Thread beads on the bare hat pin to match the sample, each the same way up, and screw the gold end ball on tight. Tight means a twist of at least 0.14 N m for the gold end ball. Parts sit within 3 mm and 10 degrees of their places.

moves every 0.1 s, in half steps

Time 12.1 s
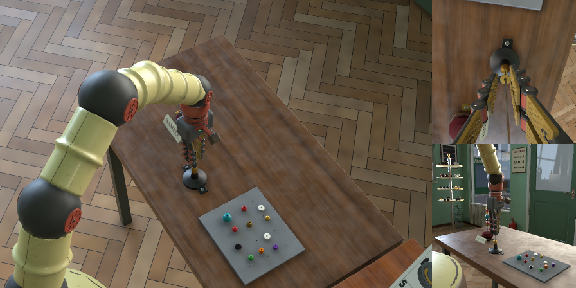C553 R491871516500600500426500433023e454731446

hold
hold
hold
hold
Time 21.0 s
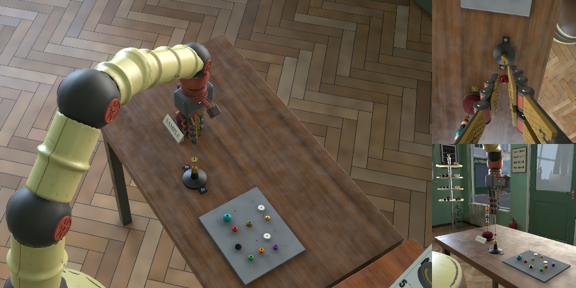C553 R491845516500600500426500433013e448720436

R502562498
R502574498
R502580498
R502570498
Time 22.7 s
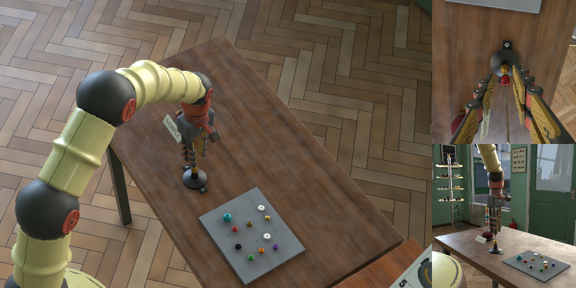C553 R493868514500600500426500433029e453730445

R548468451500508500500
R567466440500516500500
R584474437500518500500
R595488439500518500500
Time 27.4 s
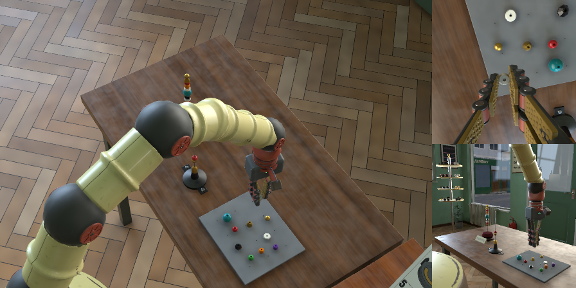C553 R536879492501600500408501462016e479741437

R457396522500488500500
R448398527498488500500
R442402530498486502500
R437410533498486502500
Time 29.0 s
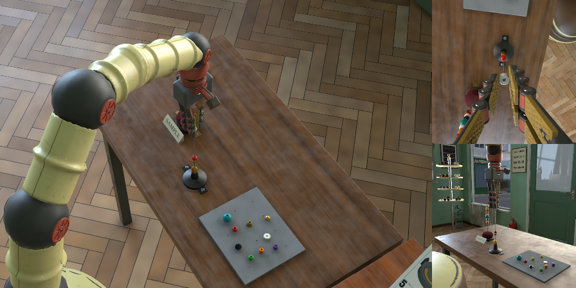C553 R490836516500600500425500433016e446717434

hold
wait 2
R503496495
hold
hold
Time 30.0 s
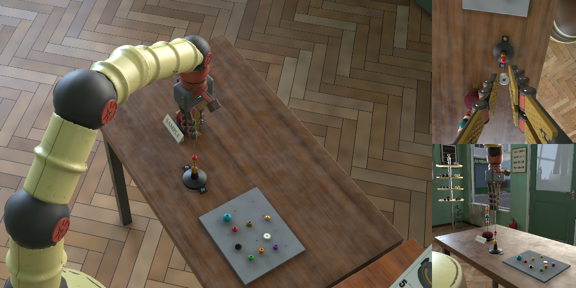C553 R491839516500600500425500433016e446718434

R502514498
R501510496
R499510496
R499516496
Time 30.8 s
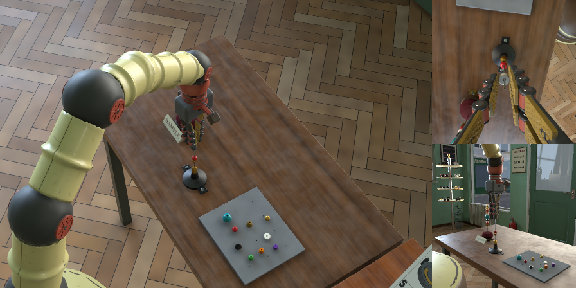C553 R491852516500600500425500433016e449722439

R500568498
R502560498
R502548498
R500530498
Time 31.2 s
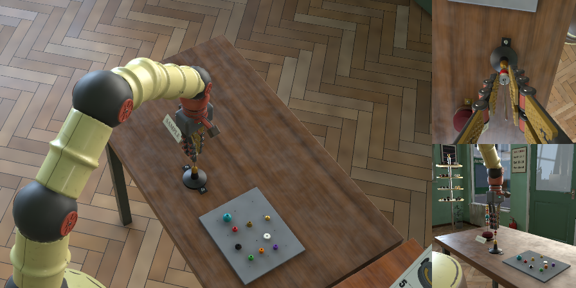C553 R491865516500600500425500433016e452728443

R500514498500498500516
R500504498
R502500498500500500500
Re506498511
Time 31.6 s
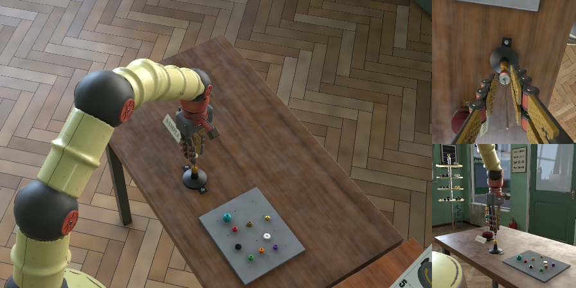C553 R491867516500600500426500433026e452729445

hold
hold
R499496496
hold
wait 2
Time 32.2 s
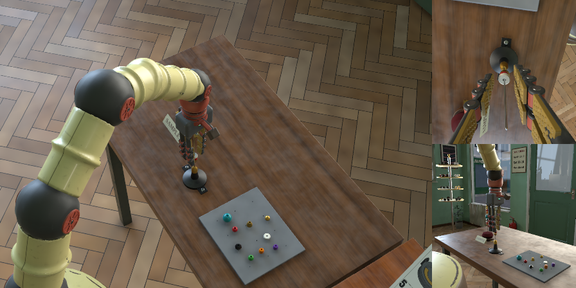C553 R491867516500600500426500433032e452729445

R511496484
R523496468502502500500
R535498445502510500500
R544504427500518500497
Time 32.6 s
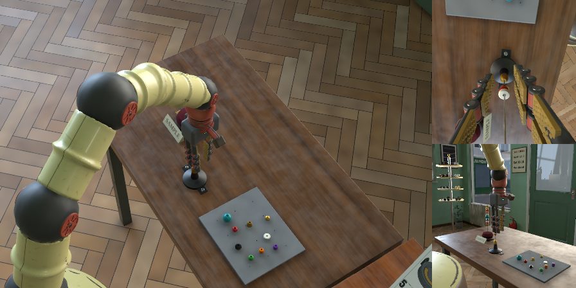C553 R496867508500600500423500436032e454727441

R548512416500520500500
R548514415500522500500
R545518411498522500500
R545520409498522498500
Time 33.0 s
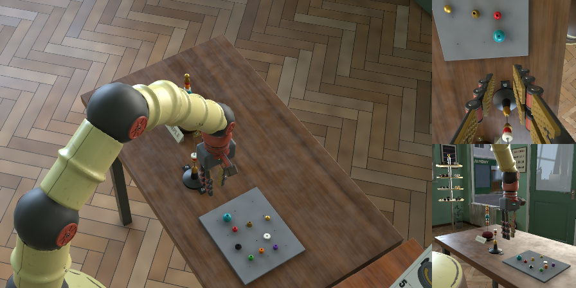C553 R506871490499600500414500449029e460726434

R545524409500522498500
R543526409500522498500
R541528410498522500500
R542528414498522500500
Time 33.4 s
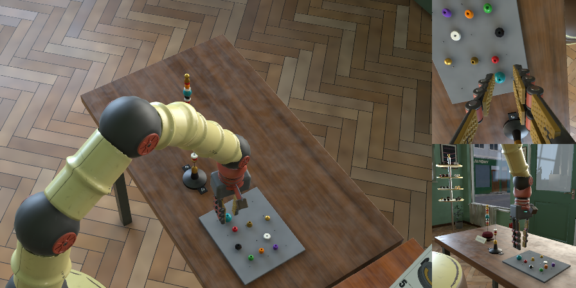C553 R516877472499600500407500464029e466726427

R537530421498522498500
R531528432500522498500
R522520452500522498500
R513512469498522498500
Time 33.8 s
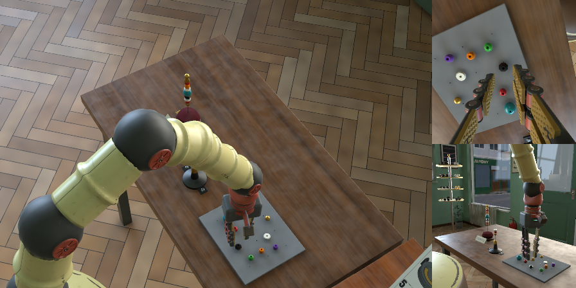C553 R522882459500600501402500479029e472728421

R504506487498514498500
R499500496
hold
hold
hold
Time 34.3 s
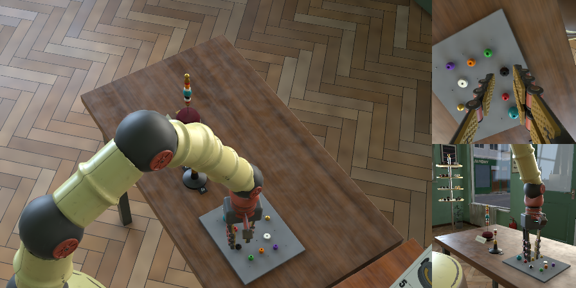C553 R523883458500600500401500484029e473729421

hold
R496496501
hold
hold
hold
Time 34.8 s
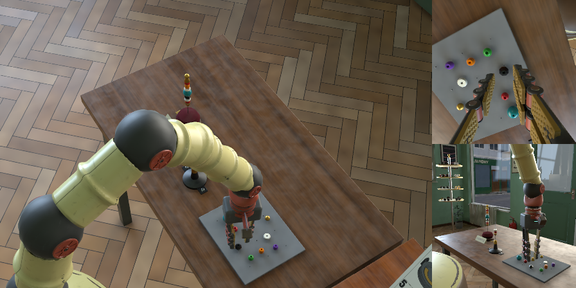C553 R522883459500600500401500484029e473729421

R498516500
R498534500
R498542500
R500534500
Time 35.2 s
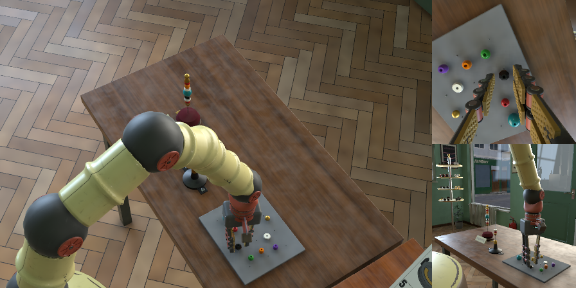C553 R523890459500600500401500484029e475733423

R498524498
R497514496
hold
hold
R498496500500500500471
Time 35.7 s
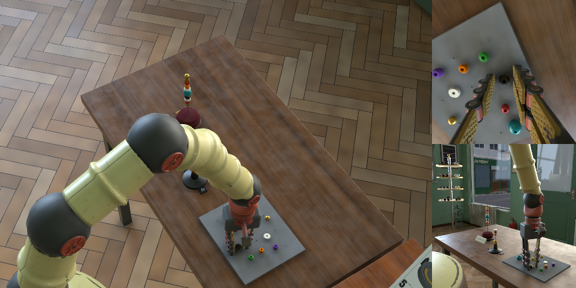C553 R523893459500600500401500484029e477735425

hold
hold
hold
hold
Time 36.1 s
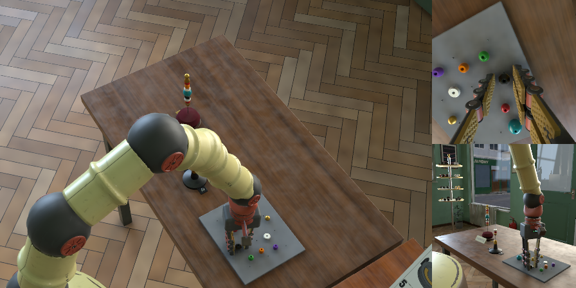C553 R522893459500600500401500484027e477735425

hold
hold
hold
hold
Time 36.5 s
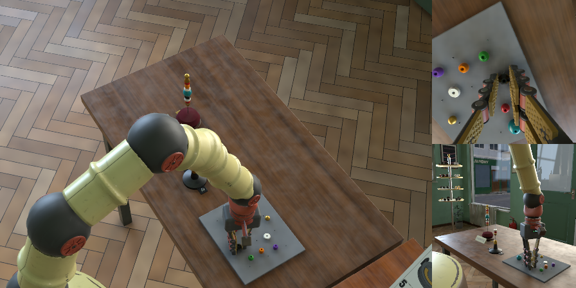C553 R522893459500600500401500484017e477735425

hold
hold
hold
R498480500
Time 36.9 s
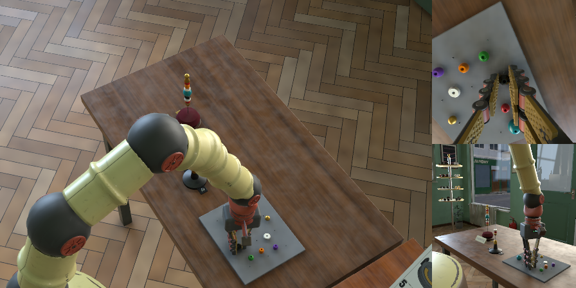C553 R522893459500600500401500484016e477735425

R496458503500498500500
R492430510502492500500
R485416519500486500500
R481404532500484500500
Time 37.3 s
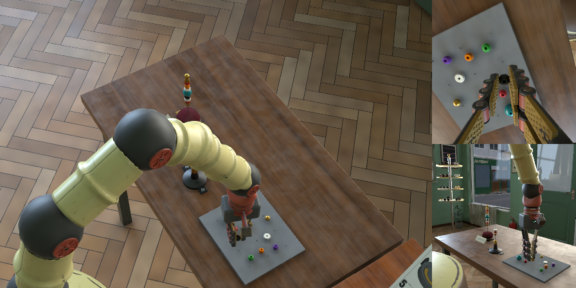C553 R521881461501600500402501478016e471727422

R475402543498484502500
R470406552500482502500
R468410558500482502500
R464416563500482500500
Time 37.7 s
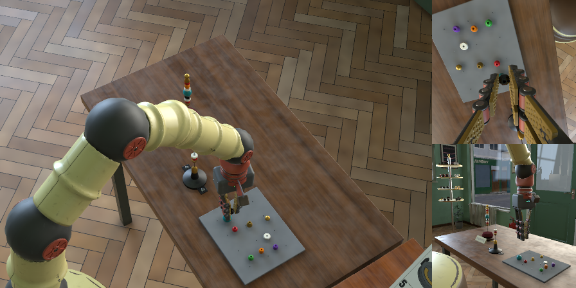C553 R516862471500600500406500467016e460719420

R463420567500482500500
R459428570500482502500
R458432574500482502500
R457438579500482502500
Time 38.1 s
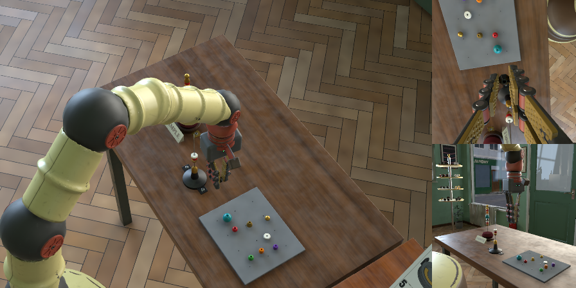C553 R507847486501600500411501455016e452714422

R454444583500484502500
R452454585502484502500
R452462585502482502500
R457474579502482500500
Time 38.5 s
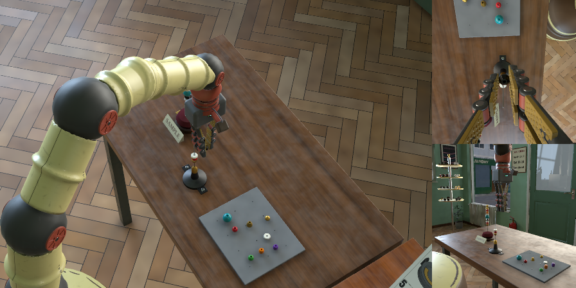C553 R497837504500600500417500444016e447714428

R463482567500482500500
R474492547502484502500
R484494527502484502500
R493496509
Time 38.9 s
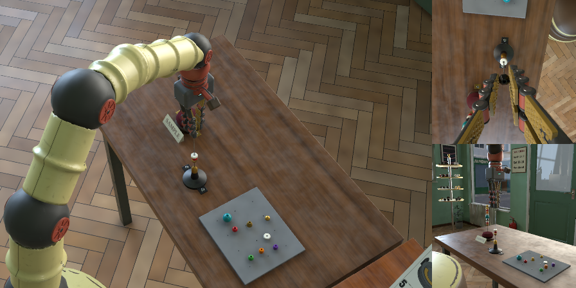C553 R491836515500600500425500434016e446716433

hold
hold
hold
hold
R500498498500498500500
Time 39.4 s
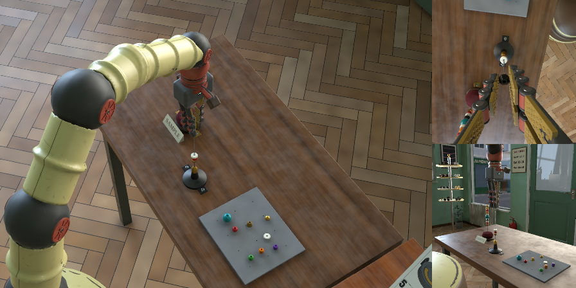C553 R491835516500600500425500433016e446717433

R499504496
R501512496
R501518496
R502516498
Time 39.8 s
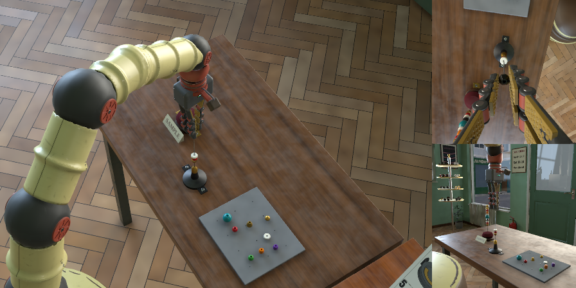C553 R491838516500600500426500433016e446717434

R500512498
R499508496
R499514496
R502528498
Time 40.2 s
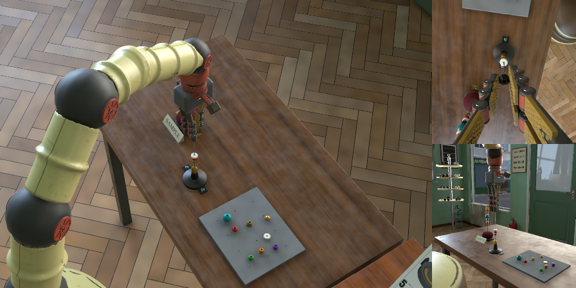C553 R491841516500600500426500433016e447718435

R500550498
R500570498
R500578498
R500572498
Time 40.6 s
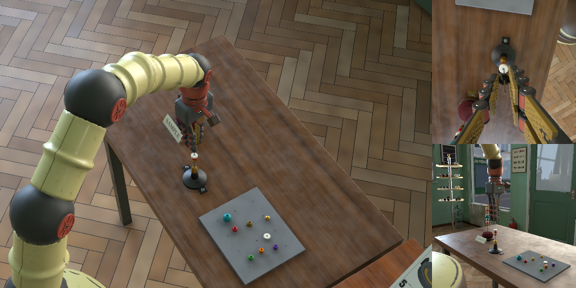C553 R491855516500600500426500433016e450724440

R500554498
R502532498
R502514498502502500516
hold
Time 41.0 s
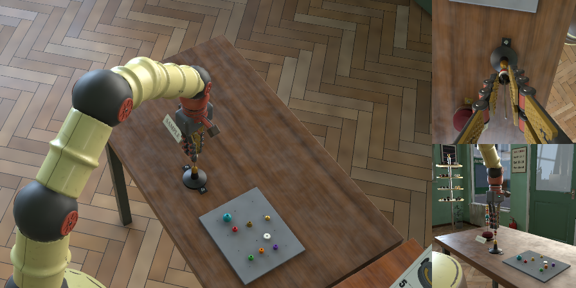C553 R491864516500600500426500433016e452728443

R500498498500500500500
hold
hold
hold
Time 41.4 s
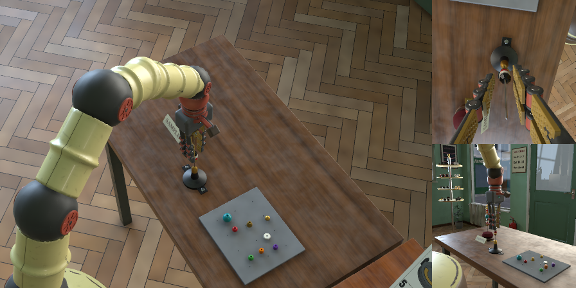C553 R491864516500600500426500433032e452728444

hold
hold
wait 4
R501496496
R503496495
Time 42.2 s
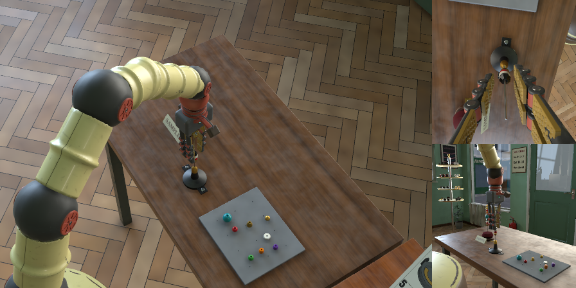C553 R491864516500600500426500433032e452728443

hold
hold
hold
R509498484500500500505
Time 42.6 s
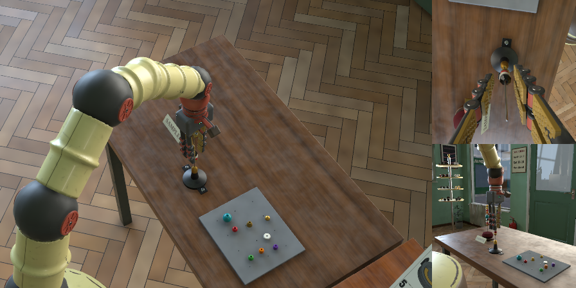C553 R491864515500600500426500433032e452728443

R523498468500498500500
R539504446502492500500
R549510433502484500500
R551522422500480500500
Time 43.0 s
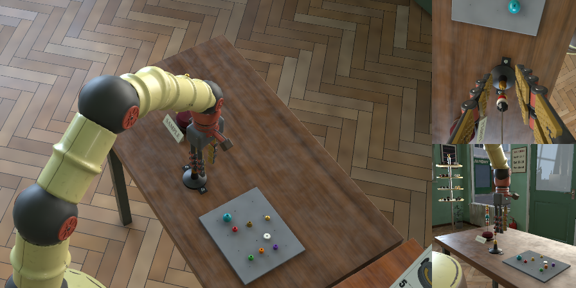C553 R500866504500600500431500427037e455726439

R551532420500478500500
R549542420500478500500
R548544423500478498500
R541546430500478498500
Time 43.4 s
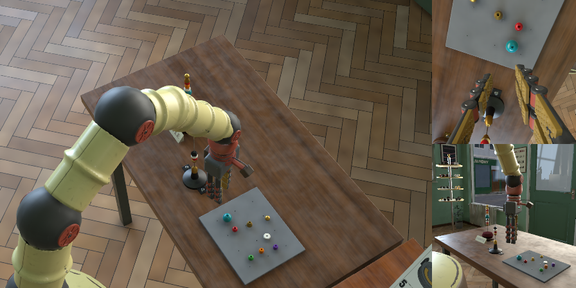C553 R510875488500600500444500417037e463728434

R532542442500478498500
R523532459500480498500
R514520473498480498500
R506508487
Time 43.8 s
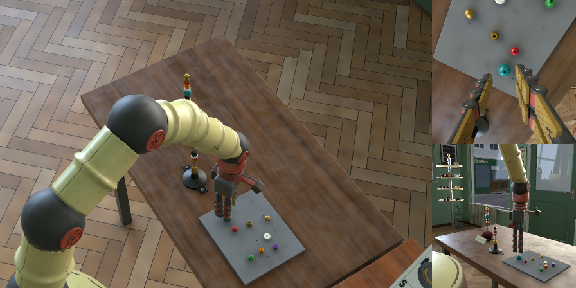C553 R515882481500600500457500410037e468731432

R501500496500496500500
hold
hold
hold
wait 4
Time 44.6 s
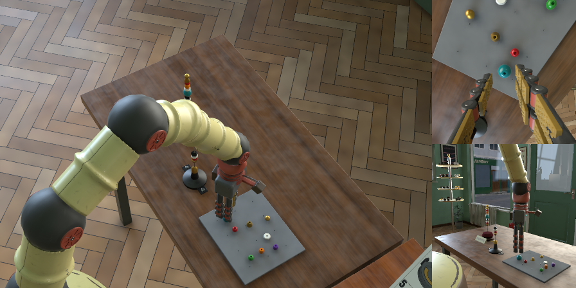C553 R515882481500600500457500410037e468732432

R498516498
R498534498
R498542498
R500534500
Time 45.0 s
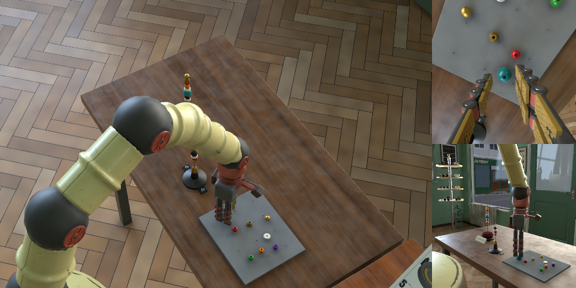C553 R515888481500600500457500410037e470735434

R497524496
R498512498
R498504498
hold
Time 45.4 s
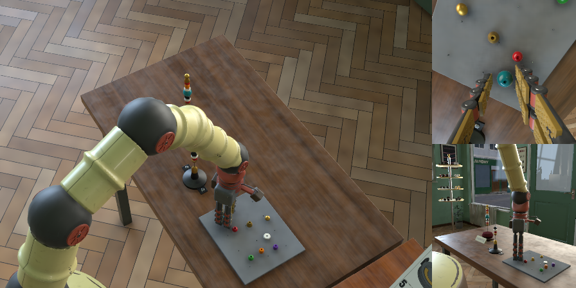C553 R515892481500600500457500410037e472738436

hold
R500496498500500500463
hold
hold
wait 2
